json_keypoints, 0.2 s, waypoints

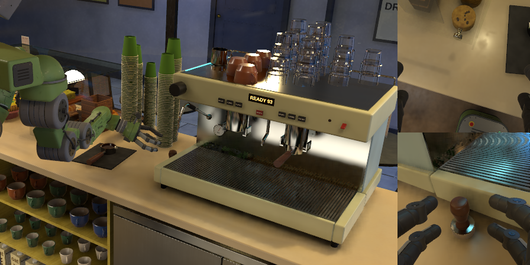R 712 -162 134, 49 -78 -39, -86 -51 -7, 55, tips 18 -35 146, 18 35 146, -18 35 146, -18 -35 146. L 488 313 254, 45 12 -88, 26 -96 0, 126, tips 18 74 147, 18 -74 147, -18 -74 147, -18 74 147. Camera -868 -1275 901, 81 47 -35, 52 -85 6
{"right": {"points": [653.5, -68.8, 180.3, 744.5, -143.4, 136.0, 680.2, -181.4, 131.1], "thumb": [18.5, -35.4, 146.3], "index": [18.4, 35.4, 146.2], "middle": [-18.4, 35.5, 146.2], "ring": [-18.4, -35.3, 146.1]}, "left": {"points": [433.8, 297.9, 359.8, 507.6, 242.4, 253.9, 469.0, 383.3, 253.9], "thumb": [18.4, 74.0, 146.6], "index": [18.4, -74.1, 146.5], "middle": [-18.4, -74.1, 146.5], "ring": [-18.4, 74.1, 146.5]}}

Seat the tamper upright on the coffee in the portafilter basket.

{"right": {"points": [656.8, -75.7, 179.4, 752.2, -146.3, 138.0, 690.5, -188.9, 136.5], "thumb": [18.4, -35.6, 146.3], "index": [18.4, 35.3, 146.2], "middle": [-18.4, 35.4, 146.2]}, "left": {"points": [433.6, 297.7, 359.8, 507.4, 242.3, 253.9, 468.8, 383.3, 254.1]}}
